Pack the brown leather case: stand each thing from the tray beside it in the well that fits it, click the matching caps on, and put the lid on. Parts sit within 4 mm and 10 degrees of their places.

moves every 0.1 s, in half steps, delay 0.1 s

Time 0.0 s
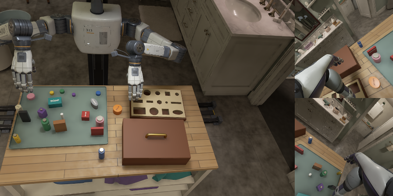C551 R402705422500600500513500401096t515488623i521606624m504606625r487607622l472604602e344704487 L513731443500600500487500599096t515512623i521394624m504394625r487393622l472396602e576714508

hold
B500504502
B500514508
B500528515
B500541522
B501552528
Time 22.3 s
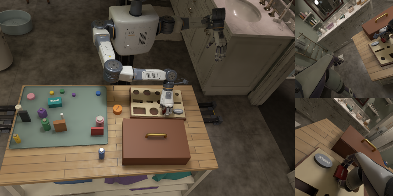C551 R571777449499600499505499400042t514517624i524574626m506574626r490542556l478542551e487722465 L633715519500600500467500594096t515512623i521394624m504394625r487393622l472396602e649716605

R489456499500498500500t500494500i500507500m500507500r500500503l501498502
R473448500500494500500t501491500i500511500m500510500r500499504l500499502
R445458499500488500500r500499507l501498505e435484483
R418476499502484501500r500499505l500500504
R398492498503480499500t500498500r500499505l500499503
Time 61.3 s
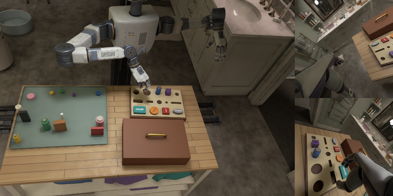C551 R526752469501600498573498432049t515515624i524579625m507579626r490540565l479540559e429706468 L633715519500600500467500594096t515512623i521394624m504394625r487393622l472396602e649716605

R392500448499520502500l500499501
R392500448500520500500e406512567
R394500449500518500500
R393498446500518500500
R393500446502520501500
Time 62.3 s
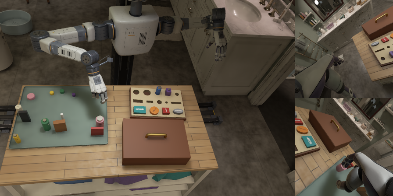C551 R472752442500600499546499411049t515515624i524579625m507579626r490540566l479539560e388716501 L633715519500600500467500594096t515512623i521394624m504394625r487393622l472396602e649716605

R393500446500518500500
R394500449500520500500
R394500449500520500500
R394500449499520502500
R393502446499520502500
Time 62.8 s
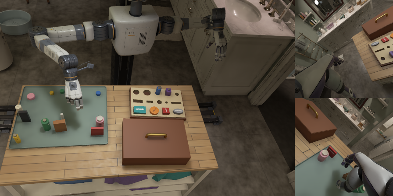C551 R444751429500600499531499405049t515515624i524579625m507579626r490540566l479539560e382719513 L633715519500600500467500594096t515512623i521394624m504394625r487393622l472396602e649716605

R395506447500520500500
R395510447500520500500
R401524452500518500500
R411536455500516500500
R427540463499514502500
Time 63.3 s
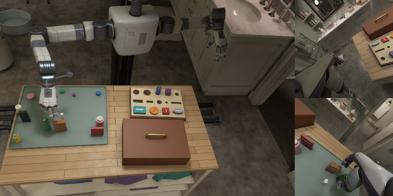C551 R418755416501600500515500401049t515515624i524579625m507579626r490540566l479539560e381719515 L633715519500600500467500594096t515512623i521394624m504394625r487393622l472396602e649716604

R445536472499510502500
R464526482499506502500
R477516488500504500500
hold
hold
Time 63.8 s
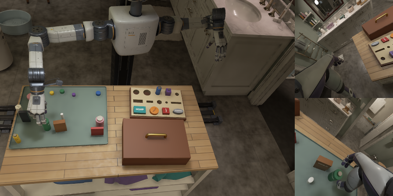C551 R407762411500600500508500400049t515515624i524579625m507579626r490540566l479539560e382719514 L633715519500600500467500594096t515512623i521394624m504394625r487393622l472396602e649716604

hold
R500500500
hold
R499508502
R499518502499502502500
R497532501
R498542499
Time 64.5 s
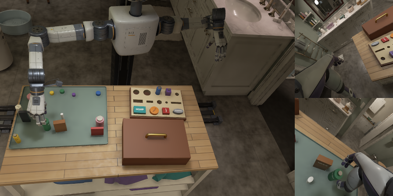C551 R407764411500600500507500400049t515515624i524579625m507579626r490540566l479539560e382719514 L633715519500600500467500594096t515512623i521394624m504394625r487393622l472396602e649716604

R498542499t500512500i500488500m499488500
R500532500
R500518500t500512500i500488500m500488500
Rt500499500i499500500m500499499
Rt501505498i499498499m500497498r500500499l500500499
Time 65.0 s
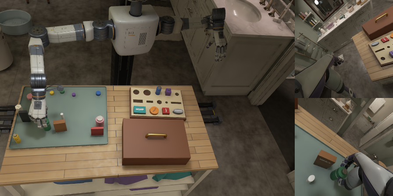C551 R407771411500600499507499400032t515522625i524570625m506569626r490540566l479539560e382720514 L633715519500600500467500594096t515512623i521394624m504394625r487393622l472396602e649716604

Rt502512497i499496499m500495498r500500497l501500497
Rt502517496i499493498m500493498
Rt501515497r500500497l501501497
R500494500t501515497i499492499m500492498r500500497l501501497
R500480500
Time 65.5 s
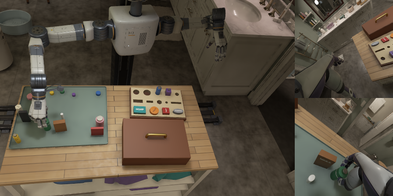C551 R407772411499600500507500400031t515523624i524570625m506569625r490540563l479539557e382720514 L633715519500600500467500594096t515512623i521394624m504394625r487393622l472396602e649716604

R502450501r500500497l500500498
R504418502i499492498r500500497l500500498
R513396504
R529388510r500501498l500501498
R547396517
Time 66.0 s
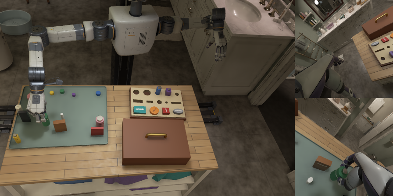C551 R408758411500600500507500400031t515523624i524569625m507569625r490540559l479540553e382719514 L633715519500600500467500594096t515512623i521394624m504394625r487393622l472396602e649716604

R566408524
R583428531r500501499l500501499
R597450538500502500500
R605474544
R608492548501502498500r499501499l500501499
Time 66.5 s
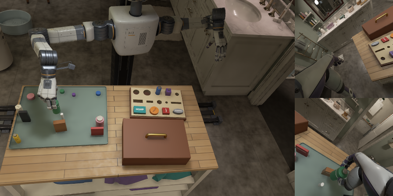C551 R425737418499600499506499400031t515523624i524569625m507569625r490541557l478541552e384717509 L633715519500600500467500594096t515512623i521394624m504394625r487393622l472396602e649716604

R607506549503502499500
R606514551e517490475
R605516555502502501500
R604514556500502500500
R605516559501502498500
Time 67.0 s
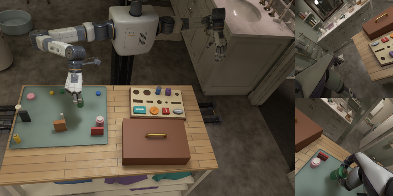C551 R452738430499600500504500400031t515523624i524569625m507569625r490542556l478542551e387716503 L633715519500600500467500594096t515512623i521394624m504394625r487393622l472396602e649716604

R603516558501502498500
R601516562
R598516563502502501500
R599516565e563480433
R598516567500502500500
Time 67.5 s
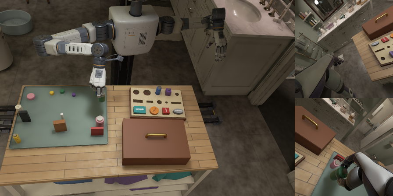C551 R478742446500600500502500400031t515523624i524569625m507569625r490542556l478542551e398713489 L633715519500600500467500594096t515512623i521394624m504394625r487393622l472396602e649716604

R597514569
R595514570501502498500e600476434
R594516572503502499500e605454443
R593516573e614428456
R592514575500502500500e621412469
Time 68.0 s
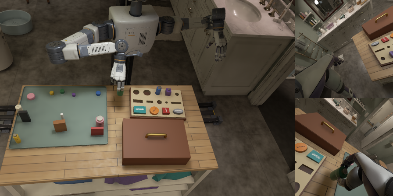C551 R502746463500600500501500400031t515523624i524569625m507569625r490542556l478542551e420706472 L633715519500600500467500594096t515512623i521394624m504394625r487393622l472396602e649716604

R588514575e626410485
R577520570e622426494
R561532557503502499500e603448500
R539546538e577482498
R518556518
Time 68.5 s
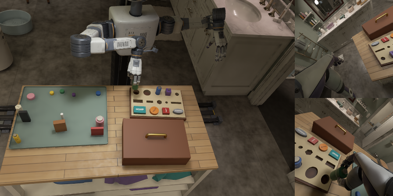C551 R523751481500600500499500400031t515523624i524569625m507569625r490542556l478542551e451687468 L634715519500600500467500594096t515512623i521394624m504394625r487393622l472396602e649716604

R506554505
R500540500
R500522500
hold
hold
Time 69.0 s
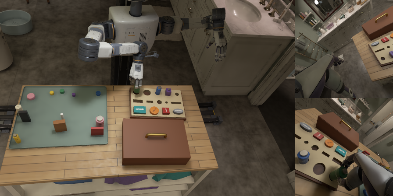C551 R525762483500600500499500400031t515523624i524569625m507569625r490542556l478542551e458691466 L633715519500600500467500594096t515512623i521394624m504394625r487393622l472396602e649716604

hold
R498502499496500503500
R497506501494500504500
R499508502
R502510501
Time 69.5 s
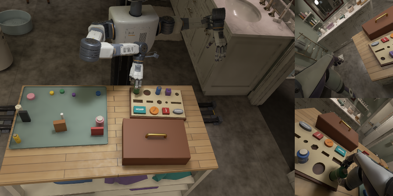C551 R525763483499600498499498400031t515523624i524569625m507569625r490542556l478542551e459691466 L633715519500600500467500594096t515512623i521394624m504394625r487393622l472396602e649716604

R500516500
R500520500
R500522500
R500520500
R500516500
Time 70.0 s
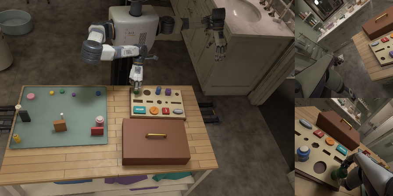C551 R525768483499600498499498400031t515523624i524569625m507569625r490542556l478542551e461693465 L633715519500600500467500594096t515512623i521394624m504394625r487393622l472396602e649716604

R500510500
R500504500
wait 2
Rt500508499i500496499m500496499
R500498500t499500500i500499500m500499500
Rt500498500i500502500m500502500
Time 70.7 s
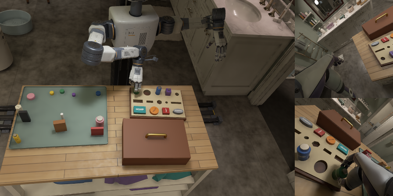C551 R525770483499600498499498400031t515523624i524569625m507569625r490542556l478542551e462695465 L633715519500600500467500594096t515512623i521394624m504394625r487393622l472396602e649716604

R500496500t500496500i500505500m500504500
R500486500t501494500i500508500m500509500r500499502l500499501
R500468500t501495500i500506500r501497503l501498504
R498444499t500498500m500504500r500499506l500499503
R496428496500502500500t500507500i500495500m500494500r500499508l501498507
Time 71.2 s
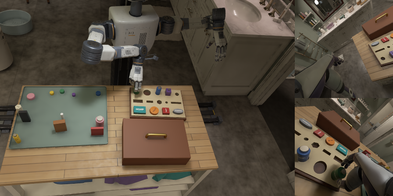C551 R525766483499600498499498400045t515516625i524577625m507577626r490541558l478541552e461693465 L633715519500600500467500594096t515512623i521394624m504394625r487393622l472396602e649716604

R483432485500504500500t500507500i500490500m500489500
R465452471502508501500t500506500i500495500m500494500r500500504
R439476452502512501500t500505500i500494500m500495500l500500502
R420494437500514500500t500504500
R409504432500516500500t500502499i500498499m500497499e382522521
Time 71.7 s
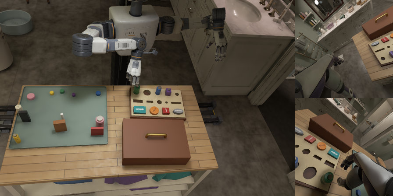C551 R518753478498600498494498400031t515523625i524570626m507569626r490540566l479539559e447687468 L634715519500600500467500594096t515512623i521394624m504394625r487393622l472396602e649716604

R406506433500518500500t500507498i499495499m500495498r500500499l501500499e386524530
R405508435500518500500t500501500i499500500m500500499r500501500l501500500e390532537
R404508436500518500500i500500501r500500501e394536543
R404508436500518500500m500502501r500500501e402538547
R403508438500518500500e410538551
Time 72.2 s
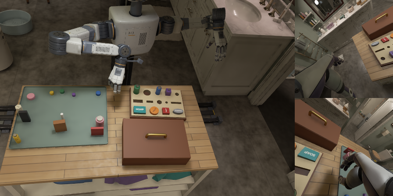C551 R495754461499600499479499402024t515528624i523566625m507566625r490540566l479539559e418695477 L633715519500600500467500594096t515512623i521394624m504394625r487393622l472396602e649716605

R401508439500518500500e417540554
R401508444500518500500e425538556
R398508444500518500500
R398508444498518499500
R399508447498516499500
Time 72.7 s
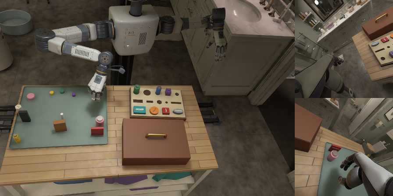C551 R469756446499600500464500407025t515527624i524567626m507567625r490540566l479539560e398705491 L633715519500600500467500594096t515512623i521394624m504394625r487393622l472396602e649716605

R397508451499516502500
R395510452499518502500
R398514453500518500500
R404524459500516500500
R413534463498514499500
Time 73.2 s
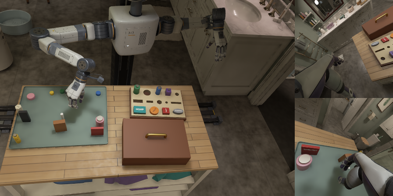C551 R443759433500600500451500413025t515527624i524567626m507567625r490540566l479539560e387714503 L633715519500600500467500594096t515512623i521394624m504394625r487393622l472396602e649716605

R427538472498512499500
R444532478500510500500
R462524486499506502500
R478514491499504502500
R490506497
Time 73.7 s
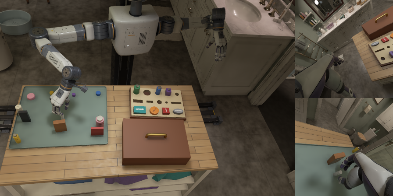C551 R426767426500600501443501418025t515527624i524567626m507567625r490540566l479539560e384718509 L633715519500600500467500594096t515512623i521394624m504394625r487393622l472396602e649716605

R496502498
hold
hold
hold
R502508501
R502518501498500499500
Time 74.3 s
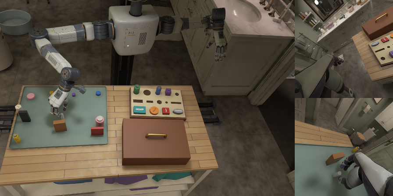C551 R425768426500600500442500419025t515527624i524567626m507567625r490540566l479539560e384718509 L633715519500600500467500594096t515512623i521394624m504394625r487393622l472396602e649716605

R500528500
R498532499t500505500i500494500m500495500
R498528499
R500518500t500505500i500493500m500495500
Rt500505500i500493500m500495500
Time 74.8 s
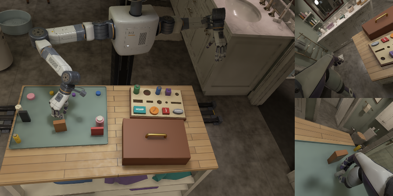C551 R425774426500600500442500419016t515531624i524562626m507563625r490540566l479539560e384719509 L633715519500600500467500594096t515512623i521394624m504394625r487393622l472396602e649716605

Rt500504500i500493500m500495500
Rt500504500i500493499m500495500
Rt500501499m500499499
Rt500507497i499496498m499497498r500500499l500500499
Rt501514495i498495498m499495497r500500497l500500497
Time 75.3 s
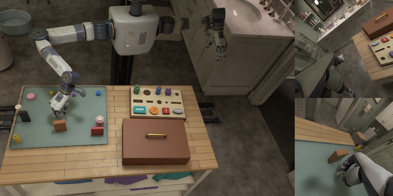C551 R425775426500600499442500419009t515533625i524554626m507558625r490540566l479539560e384719509 L633715519500600500467500594096t515512623i521394624m504394625r487393622l472396602e649716605

R502486501t502515496i498495498
R510472503500498500500t502511497i499496498r500500497
R531458509500490500500t501509497i499495498r500500497l501500498
R556454517500482500500t501509497i499494498l501501498
R584462524500474500500t501510497r500500497l501501498
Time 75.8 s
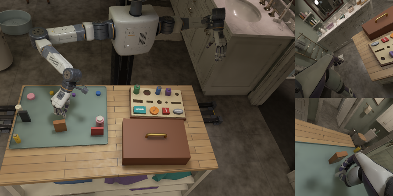C551 R429769427500600499445500416006t515535624i524555625m506558625r490540562l479539556e384718509 L633715519500600500467500594096t515512623i521394624m504394625r487393622l472396602e649716605

R604472530502468501500r500500497l500500498e516478472
R612482531502464501500l500500498e523472462
R613484530501462498500t501511497m500494498r500501497l500500498e526468462
R612488531501464498500l500501498e530472457
R612488531501464498500t501513496i498494497m500493497
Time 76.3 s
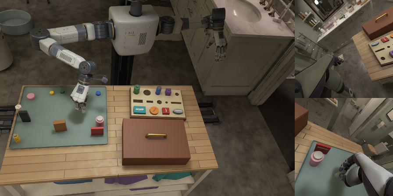C551 R455763434500600500472500404006t515536624i524554626m506558625r490540558l479540553e388713502 L633715519500600500467500594096t515512623i521394624m504394625r487393622l472396602e649716604

R614488532500464500500i498493497r500501499l500501499
R614488532500464500500t501515495i498492497m500491496l500501499
R614486532500464500500r499501499
R612486531501464498500r499501499e559464449
R614486532501462498500
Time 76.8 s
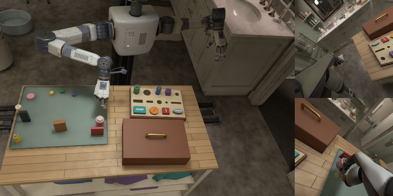C551 R484760442500600500503500400005t515536624i524554625m506558625r490542557l478542551e400705488 L633715519500600500467500594096t515512623i521394624m504394625r487393622l472396602e649716604

R612488531501464498500
R614488532500464500500
R612488531500464500500e581474455
R614490532501462498500e582474461
R614492532501464498500e585478464
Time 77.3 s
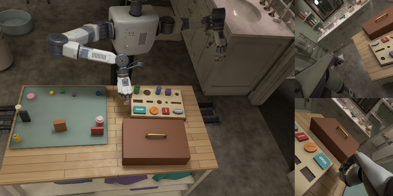C551 R512757450499600500534500406005t515536624i524554625m506558625r490542556l478542551e418698476 L633715519500600500467500594096t515512623i521394624m504394625r487393622l472396602e649716604

R611496533501464498500e588486468
R612498531500464500500e589492471
R612500531500464500500e591494474
R614502532501464498500e591498479
R614504532499464497500
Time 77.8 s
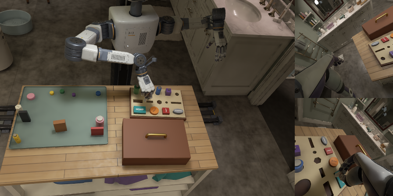C551 R541756458499600500562501422005t515536624i525554625m506558625r490542556l478542551e441694467 L633715519500600500467500594096t515512623i521394624m504394625r487393622l472396602e649716604

R610512531499464497500
R604516530500466500500
R596522528500468500500
R579528522499474497500
R555534516499482497500
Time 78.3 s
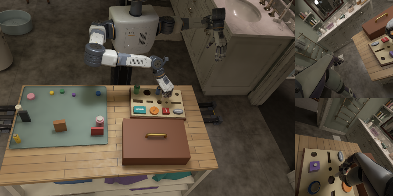C551 R568760466499600500583501444005t515536624i525554625m506558625r490542556l478542551e465696464 L633715519500600500467500594096t515512623i521394624m504394625r487393622l472396602e649716604

R530530508
R513522502500496500500
R503512499
hold
hold
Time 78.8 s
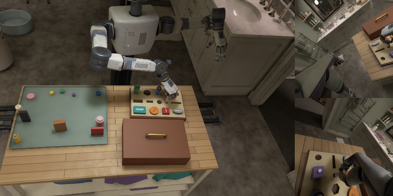C551 R573765468499600500586501449005t515536624i525554625m506558625r490542556l478542551e472701464 L633715519500600500467500594096t515512623i521394624m504394625r487393622l472396602e649716604

R500500500
hold
R499502502497500496500
R500504504494500495500
R500508504494500495500
R501510503
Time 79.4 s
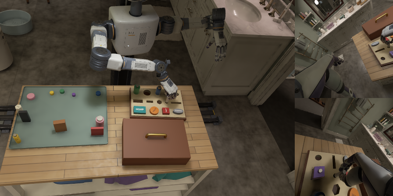C551 R574766468502600498586497449005t515536624i525554625m506558625r490542556l478542551e471701464 L633715519500600500467500594096t515512623i521394624m504394625r487393622l472396602e649716605

R500516500498500499500
R500520500
R500524500t502515495r500501499e503506499
R500524500
R500520500
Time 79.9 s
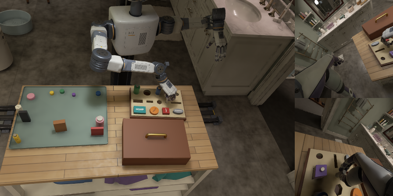C551 R574771468503600496586496449005t515536624i525554625m506558625r490542556l478542551e472703463 L633715519500600500467500594096t515512623i521394624m504394625r487393622l472396602e649716604

R500514500
R500508500
hold
hold
hold
Rt501508498i499496499m500495498
